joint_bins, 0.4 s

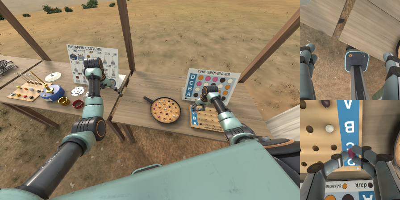R joints 13 37 73 36 -89 -76, 467 -501 80, 0 0 -100, 41 91 0, 5, tips 0 -11 145, 12 11 147, -12 10 146. L joints 48 -10 65 -7 -114 95, 628 150 267, 0 0 -100, 0 -100 0, 126, tips 0 75 145, 12 -74 147, -12 -74 147. Torso joints 859. Base. Camera 127 -19 793, 59 -14 -79, -23 -97 0

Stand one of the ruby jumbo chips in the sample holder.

127 141 111 141 140 114 0 128 128 128 128 128 128 128 128 128 128 128 128 128 128 128 255 128 128 128 128 128 128 128 128 128 128 128 128 128
